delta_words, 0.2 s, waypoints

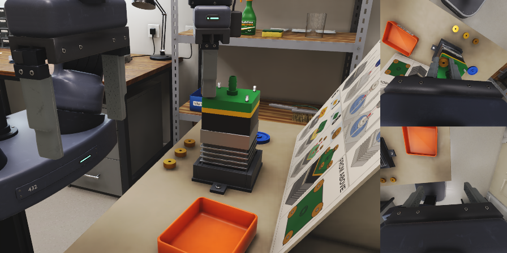R -105 124 320, 0 100 0, -36 0 -93, 96. L 29 136 515, 0 100 0, -2 0 100, 22. Camera 301, 0 37 93, 100 0 0

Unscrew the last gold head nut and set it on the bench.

R right 0 L right 0 ccw 12 close 22
